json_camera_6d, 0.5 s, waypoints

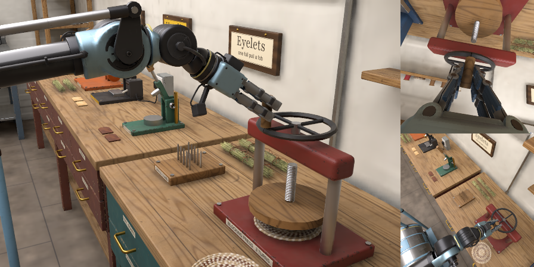R 140 -59 900, 77 43 48, -37 -32 87, 24. Camera 1479, 0 -94 -34
{"arm": {"position": [0.140, -0.059, 0.900], "rotation": [-0.524, 0.847, 0.088, -0.368, -0.318, 0.874], "gripper": 0.024}}

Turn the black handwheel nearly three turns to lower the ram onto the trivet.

{"arm": {"position": [0.148, -0.089, 0.983], "rotation": [-0.532, 0.843, 0.078, -0.380, -0.320, 0.868], "gripper": 0.000}}
